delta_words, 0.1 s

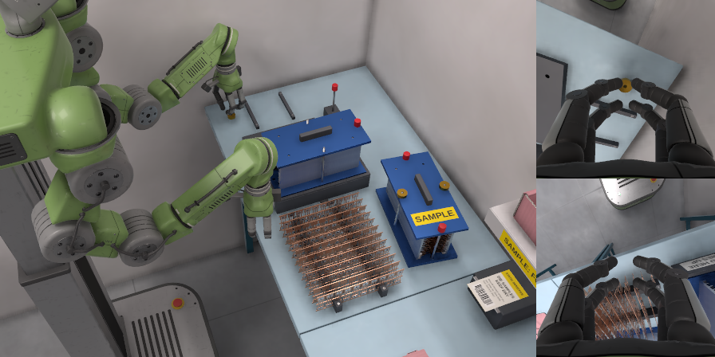R -54 1163 843, 0 100 -1, -2 1 100, 21, tips 18 -18 147, 18 18 146, -18 18 146, -18 -18 147. L -155 1231 1357, 0 100 0, -64 0 77, 11, tips 19 15 145, 18 -12 144, -18 -11 145, -18 13 144. Base. Camera 1278, -2 76 65, 100 3 0

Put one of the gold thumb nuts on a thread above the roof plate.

R right 0 open 1t500499500i500500501m500500501r500500500 L down 18 tipaway 0 open 10t500503501i500493502m500493502r500506502 B500500500
